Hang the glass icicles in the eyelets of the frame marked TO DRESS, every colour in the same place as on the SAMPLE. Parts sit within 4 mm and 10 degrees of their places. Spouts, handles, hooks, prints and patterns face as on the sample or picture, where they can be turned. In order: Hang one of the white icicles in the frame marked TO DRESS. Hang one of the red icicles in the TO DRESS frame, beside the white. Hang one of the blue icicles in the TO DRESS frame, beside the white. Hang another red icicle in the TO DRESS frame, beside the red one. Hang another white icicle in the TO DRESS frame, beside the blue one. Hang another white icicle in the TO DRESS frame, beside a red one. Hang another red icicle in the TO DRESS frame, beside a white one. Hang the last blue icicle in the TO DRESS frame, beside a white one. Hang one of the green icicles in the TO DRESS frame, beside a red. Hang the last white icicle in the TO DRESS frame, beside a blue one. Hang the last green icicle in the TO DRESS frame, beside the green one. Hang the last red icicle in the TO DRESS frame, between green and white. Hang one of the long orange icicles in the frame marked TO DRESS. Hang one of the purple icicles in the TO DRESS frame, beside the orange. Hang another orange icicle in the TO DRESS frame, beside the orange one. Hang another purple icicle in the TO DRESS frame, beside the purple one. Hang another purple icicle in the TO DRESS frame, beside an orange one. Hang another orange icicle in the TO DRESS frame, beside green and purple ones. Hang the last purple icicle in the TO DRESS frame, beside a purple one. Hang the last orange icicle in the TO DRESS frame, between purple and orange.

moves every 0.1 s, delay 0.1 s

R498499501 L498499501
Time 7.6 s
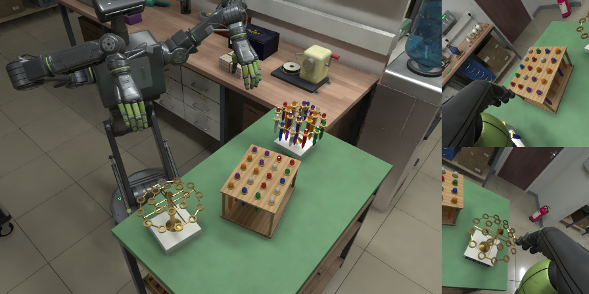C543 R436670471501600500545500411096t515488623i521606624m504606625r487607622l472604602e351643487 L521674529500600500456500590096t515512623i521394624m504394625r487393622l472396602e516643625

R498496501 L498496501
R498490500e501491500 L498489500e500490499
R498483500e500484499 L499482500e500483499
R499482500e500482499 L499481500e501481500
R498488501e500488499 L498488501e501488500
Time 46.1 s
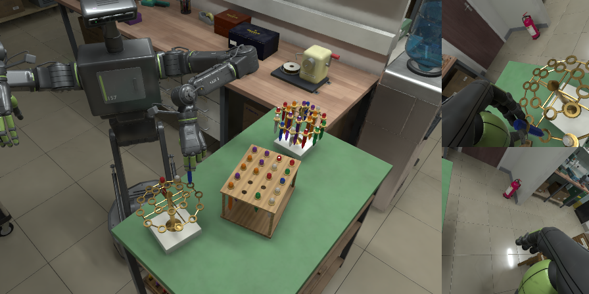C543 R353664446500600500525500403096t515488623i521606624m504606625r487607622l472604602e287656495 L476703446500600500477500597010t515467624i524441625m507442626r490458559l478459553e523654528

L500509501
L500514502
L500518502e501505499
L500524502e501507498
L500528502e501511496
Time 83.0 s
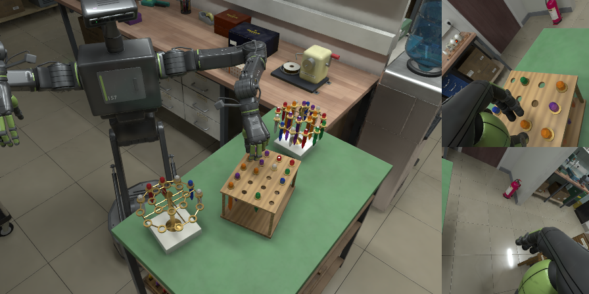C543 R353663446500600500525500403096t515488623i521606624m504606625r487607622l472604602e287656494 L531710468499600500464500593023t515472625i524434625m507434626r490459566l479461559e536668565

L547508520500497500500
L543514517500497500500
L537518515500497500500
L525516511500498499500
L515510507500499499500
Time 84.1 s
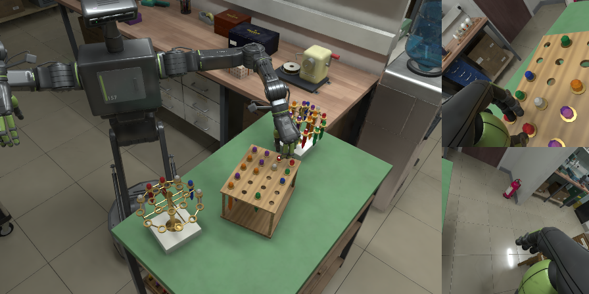C543 R353663446500600500525500403096t515488623i521606624m504606625r487607622l472604602e288656494 L557719478500600500458500591023t515472625i524434625m507434626r490459566l479461559e536675575

L498506501
L498510501
L499512501t500494500i500505500m500506500
L499510501
L499506501t500494500i500505500m500506500
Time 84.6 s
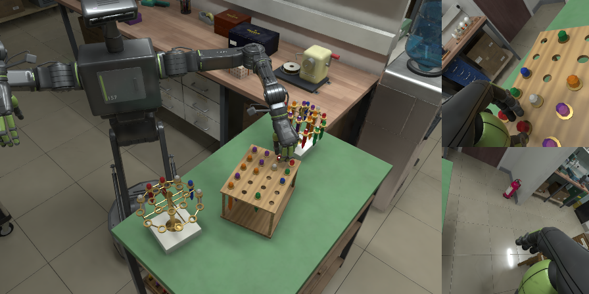C543 R353663446500600500525500403096t515488623i521606624m504606625r487607622l472604602e287656494 L556724478500600500458500591021t515471625i524435625m507435626r490459566l479461559e536676576

Lt500494500i500505500m500506500
Lt500499500i500505500m500506500
Lt500497499i499501500m500501500
Lt501492497i499502498m500501498r500500499l500500499
Lt501490497i499501499r500500497l501500497
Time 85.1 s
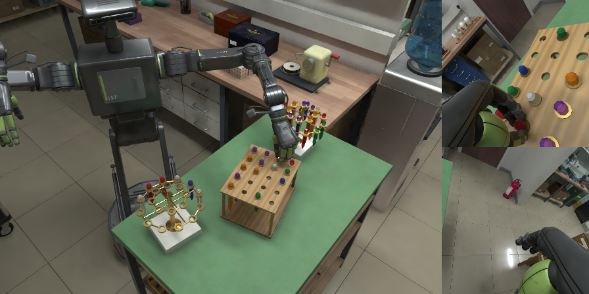C543 R353663446500600500525500403096t515488623i521606624m504606625r487607622l472604602e288656494 L556725478500600500458500591011t515468625i524441626m507443626r490459566l479461559e536676576

Li499504499m500503499
L499498501r500500497
L499492501r500500497l500499498
L499483501
L499467501
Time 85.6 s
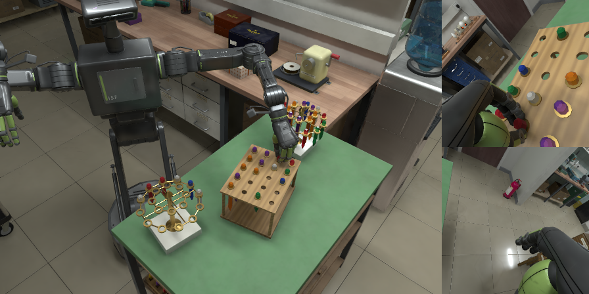C543 R353663446500600500525500403096t515488623i521606624m504606625r487607622l472604602e288656494 L556725478500600500458500591010t515466624i524440626m507441626r490460562l479461556e536676576

L499455501r500499498l500499498
L496450499
L493452496
L486461491500501500500
L479472486
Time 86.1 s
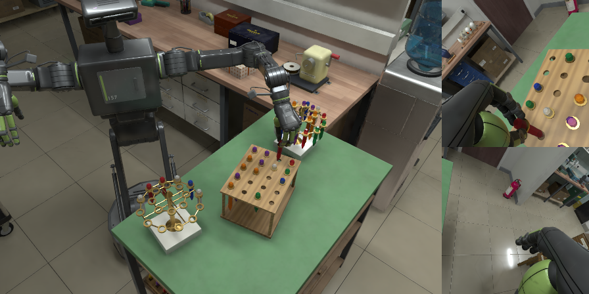C543 R353663446500600500525500403096t515488623i521606624m504606625r487607622l472604602e287656494 L555703477500600500458500591010t515466624i524440626m507442626r490459559l478459554e536673573

L471484479500501500500
L465493474500502500500e499484478
L460498471e498483475
L458498469500502499500e496482471
L456499468
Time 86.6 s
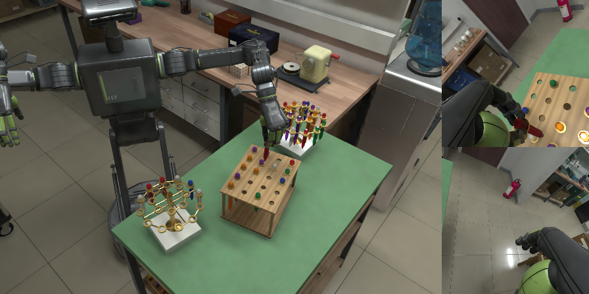C543 R353663446500600500525500403096t515488623i521606624m504606625r487607622l472604602e288656494 L540696465500600500460500592010t515466624i524440626m507441626r490459559l478459554e535665562

L457498468500502500500
L457498468
L457498468499502500500
L457498468499503500500e485485463
L457499468e482485462
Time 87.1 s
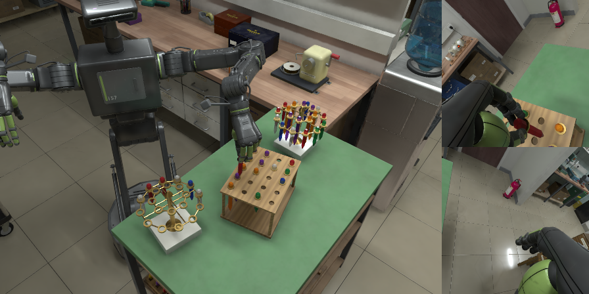C543 R353663446500600500525500403096t515488623i521606624m504606625r487607622l472604602e288656494 L516696447500600500464500593010t515466624i524440626m507442626r490459559l478459554e531657543

L458498469500502500500e479486461
L458498469
L462501472499502500500
L468505476
L476509482
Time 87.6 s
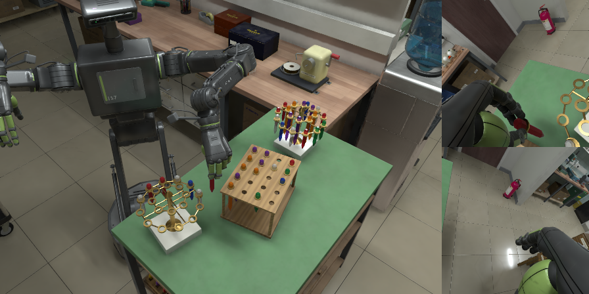C543 R353664446500600500525500403096t515488623i521606624m504606625r487607622l472604602e287656495 L493696430500600500467500595010t515466624i524440626m507442626r490459559l478459554e519651523

L483512488500501500500
L491510494
L497506498
L500503501499500500500
hold
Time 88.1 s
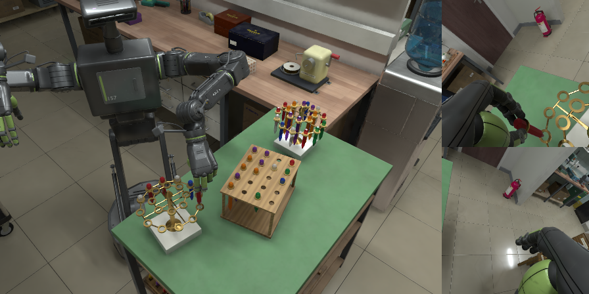C543 R353664446500600500525500403096t515488623i521606624m504606625r487607622l472604602e287656495 L485702423500600500469500595010t515466624i524440626m507442626r490459559l478459554e514652515

hold
Lt500493499m499504498
hold
L502500501
L502502501
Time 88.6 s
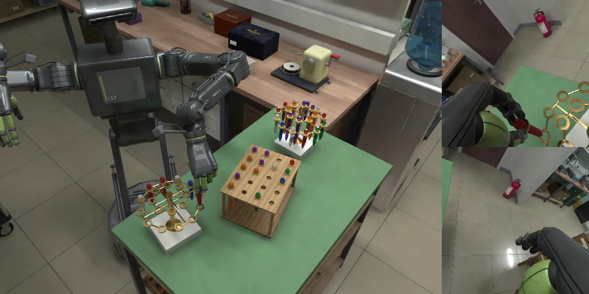C543 R353664446500600500525500403096t515488623i521606624m504606625r487607622l472604602e287656495 L485702423500600500469500595010t514466625i524440626m506442625r490459559l478459554e514652515

L502504501
L502505501
L501506502
L500508502
L500513502e500503498
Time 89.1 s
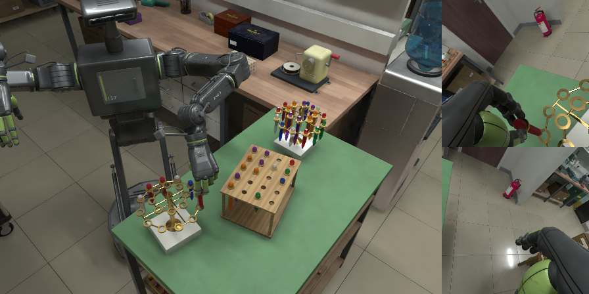C543 R353664446500600500525500403096t515488623i521606624m504606625r487607622l472604602e287656495 L485705423500600500469500595010t514466625i524440626m506442625r490459559l478459554e515654515

L500518502e500505498
L500524503e501509497
L500529503e502512497
L500526503
L500522503
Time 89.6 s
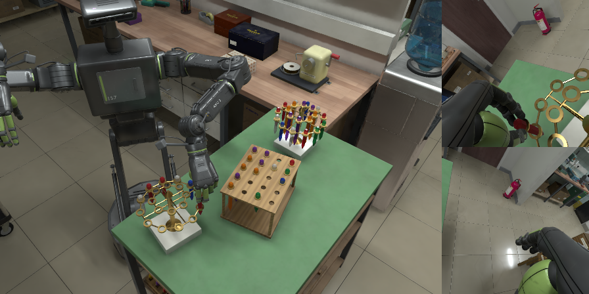C543 R353663446500600500525500403096t515488623i521606624m504606625r487607622l472604602e287656495 L485716424500600500469500595010t514466625i524440626m506442625r490459559l478459554e516657515

L500515503
L500509502t501495498i500503499m500502499
Lt500498500i500501500m500501500
Lt500501500i500499500m500499500
Lt500503500i500497500m500497500
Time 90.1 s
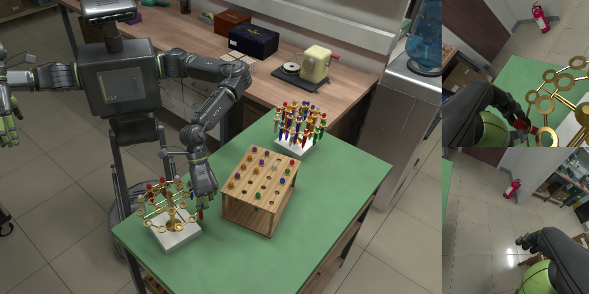C543 R353664446500600500525500403096t515488623i521606624m504606625r487607622l472604602e287656495 L485725425500600500469500595010t514466625i524440626m506442625r490459559l478459554e516661514

Lt500505500i500495500m500495500
Lt501507499i500493499m500492499r500500502l500501502
Lt501504500i500496500m500495500r500502503l500501504
Lt501501499i500499500r500502504
Li500501500r500502503l501501504
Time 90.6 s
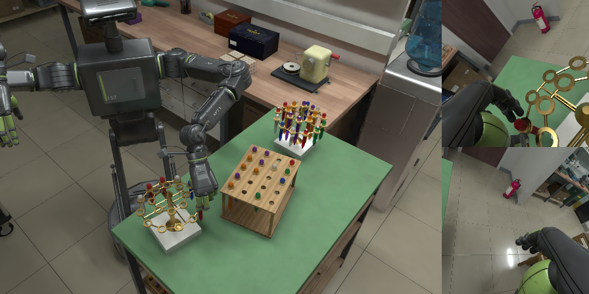C543 R353664446500600500525500403096t515488623i521606624m504606625r487607622l472604602e287656495 L485724425500600500469500595024t515473625i524433625m506434625r490459561l478460555e516661514

Lr500500502l501500502
Lr500500502
Ll500500501
Lr500499502
L501498501
L501491502
L502483502
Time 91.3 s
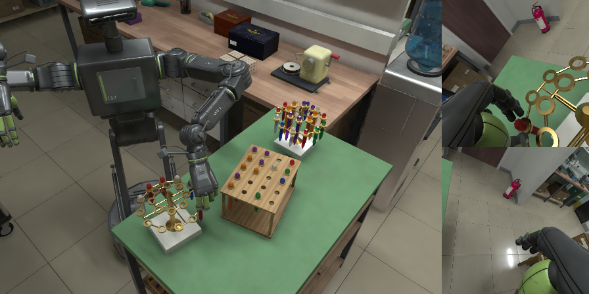C543 R353664446500600500525500403096t515488623i521606624m504606625r487607622l472604602e287656495 L485724425500600500469500595023t515472624i524435625m506434625r490460566l479461560e516661514

L507479504500499500500
L515480507
L528487512500498500500e511495517
L539495516500497500500
L547498519500497500500
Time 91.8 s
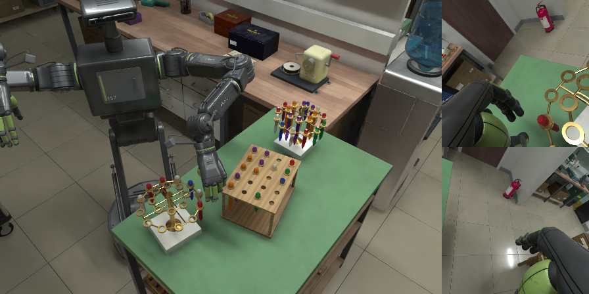C543 R352664446500600500525500403096t515488623i521606624m504606625r487607622l472604602e287656495 L494716428500600500466500594023t515472624i524435625m506434625r490460566l479461560e519658519

L551499521500497500500
L553499521500496500500e516506529
L553500521500496500500e514506529
L552499521500497500500e512507526
L551499521500497500500e510507524
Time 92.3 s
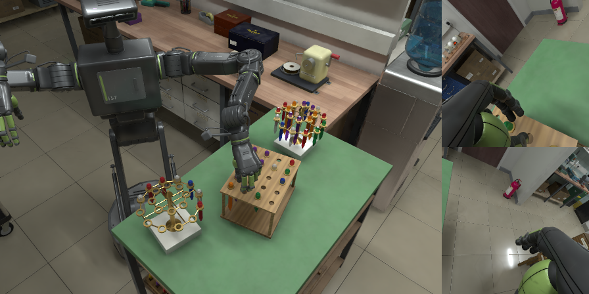C543 R353663446500600500525500403096t515488623i521606624m504606625r487607622l472604602e287656495 L522716438500600500460500592023t515472624i524435625m506434625r490460566l479461560e529661535

L552501521500496500500e508507522
L551503520500496500500
L546505519500497500500
L540506516500497500500
L528505512
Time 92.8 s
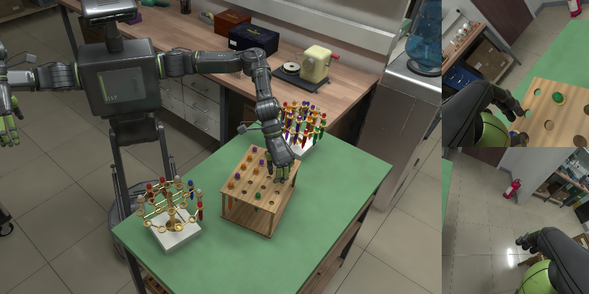C543 R353663446500600500525500403096t515488623i521606624m504606625r487607622l472604602e287656495 L549718448500600500455500589023t515472624i524435625m506434625r490460566l479461560e533666546

L516503507
L507501504500499499500
hold
hold
hold
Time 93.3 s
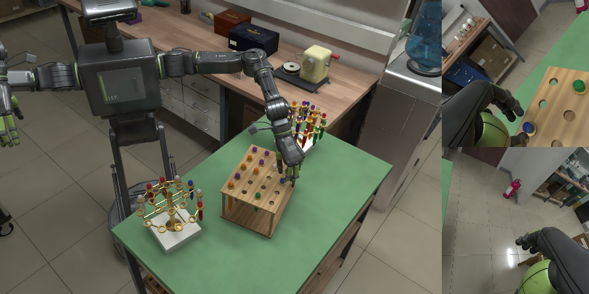C543 R353663446500600500525500403096t515488623i521606624m504606625r487607622l472604602e287656495 L556719451500600500453500588023t515472624i524435625m506434625r490460566l479461560e534668548

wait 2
L498498500
hold
L498498500
hold
L499499501
hold
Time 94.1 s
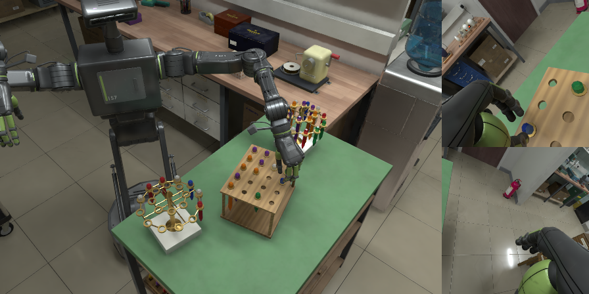C543 R353663446500600500525500403096t515488623i521606624m504606625r487607622l472604602e287656495 L555719450500600500453500588023t515472624i524435625m506434625r490460566l479461560e534667548

L499501501
L499504501
L500508501
L500512501
L500512501t500496500i500505500m500505500
L499508501
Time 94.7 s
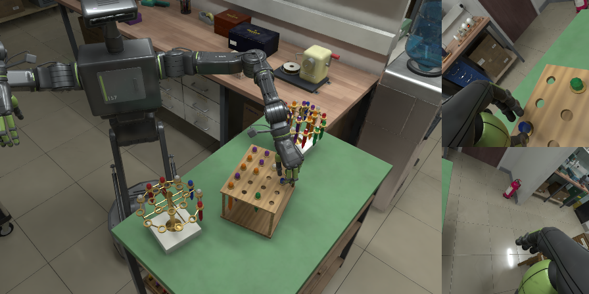C543 R353663446500600500525500403096t515488623i521606624m504606625r487607622l472604602e287656495 L555723450500600500453500588023t515472624i524435625m506434625r490460566l479461560e534669548

L499504501t500496500i500505500m500505500
Lt500496500i500505500m500505500
Lt500496500i500505500m500505500
Lt500498500i500506500m500505500
Lt500498499i499502499m500501499
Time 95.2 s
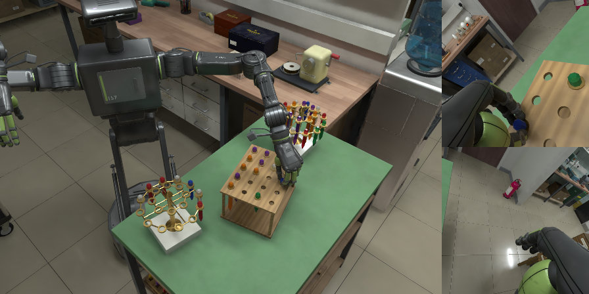C543 R353663446500600500525500403096t515488623i521606624m504606625r487607622l472604602e287656495 L555726450500600500453500588011t515468625i524441626m506441626r490460566l479461560e534670548

Lt500493498i499502499m500501499r500500497l500500498
Ll501500497
L499494501t501492498i500503499m500503499r500500497
L499486501r500500497l501499497e499493500
L499473501e499490499
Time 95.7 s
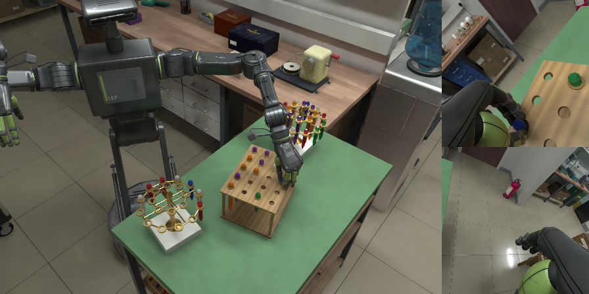C543 R353663446500600500525500403096t515488623i521606624m504606625r487607622l472604602e287656495 L555725450500600500453500588010t515467624i524442626m506441626r490460563l479461557e534669548

L499457501e498487500
L497447501i499504499r500499498l500499498e497485498
L493444500500501500500e496483495
L485446497e494481493
L476450494500502500500
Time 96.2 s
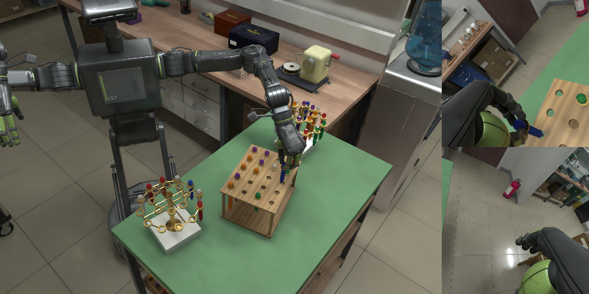C543 R353663446500600500525500403096t515488623i521606624m504606625r487607622l472604602e287656495 L554703450500600500453500588010t515467624i524442626m506442626r491459560l479459554e533662548

L466461492500503500500
L456473489500504500500
L449485487500505500500
L446493486500505500500e492488485
L445498486500505500500e491488483
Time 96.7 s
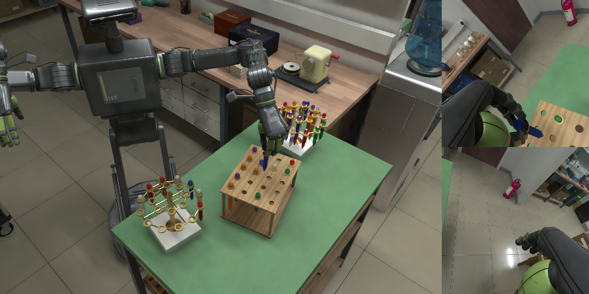C543 R353663446500600500525500403096t515488623i521606624m504606625r487607622l472604602e288656494 L535686445500600500459500591010t515467624i524442626m506442626r491459560l479459554e530655542

L444499486500505500500e489489481
L445499486500505500500e487490477
L445499486500505501500e485489476
L446498486500505501500
L446499486500504500500
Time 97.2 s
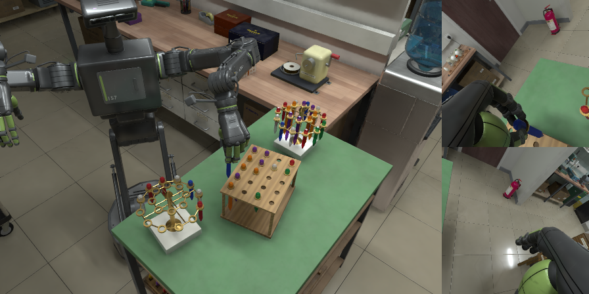C543 R353663446500600500525500403096t515488623i521606624m504606625r487607622l472604602e287656495 L505685437500600500467500595010t515467624i524442626m506442626r491459560l479459554e523648532

L446499486500504500500
L446499486500505500500e477491473
L446498486500505500500e474490473
L446498486499505500500e471492472
L446499486499505501500e469494473
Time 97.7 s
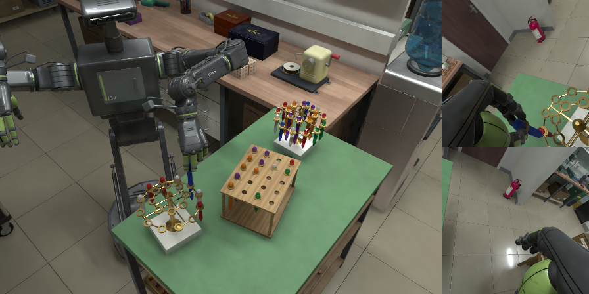C543 R353663446500600500525500403096t515488623i521606624m504606625r487607622l472604602e287656495 L475685429500600501476500597010t515467624i524442626m506442626r491459560l479459554e511643518

L446499486500505501500
L449504487500505500500
L454513488499504500500
L462523490499503500500
L472532493500503500500e482511483
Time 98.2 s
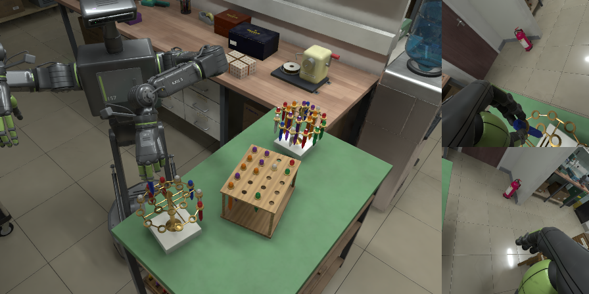C543 R352664446500600500525500403096t515488623i521606624m504606625r487607622l472604602e287656495 L447688421500600500484500599010t515467624i524442626m506442626r491459560l479459554e494642504

L483532496e489511488
L492523499e495509493
L497512501
L500503502
hold
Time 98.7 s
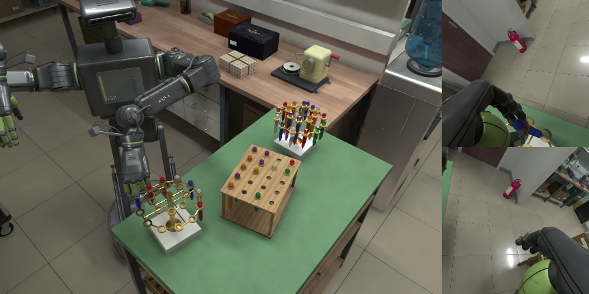C543 R353664446500600500525500403096t515488623i521606624m504606625r487607622l472604602e287656495 L437702418500600501487500599010t515467624i524442626m506442626r491459560l479459554e489647498

Lt502494498m500504498r499499499
hold
hold
hold
L503499502
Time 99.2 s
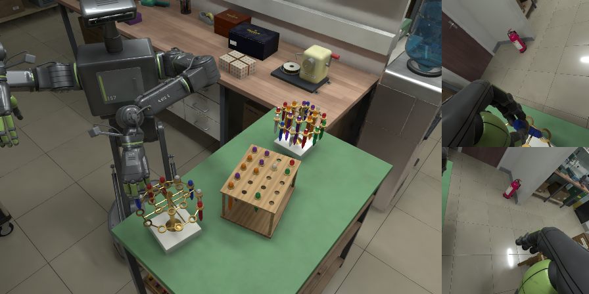C543 R352664446500600500525500403096t515488623i521606624m504606625r487607622l472604602e287656495 L437702418500600500487500599010t516467624i524442626m506442625r490458559l479459553e489647498

hold
hold
hold
L500499501
L500500501
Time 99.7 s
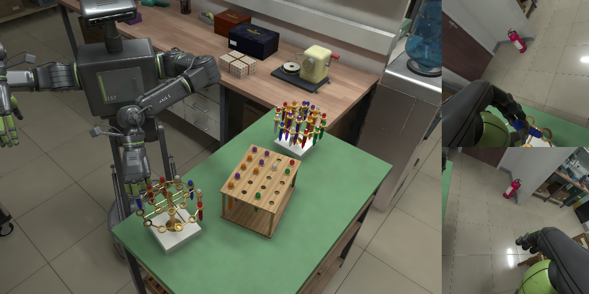C543 R353664446500600500525500403096t515488623i521606624m504606625r487607622l472604602e287656495 L438702419500600500487500599010t516467624i524442626m506442625r490458559l479459553e489647498

L499501501
L499502500t500494499m500503499
L500502500
L500503500
L500506501
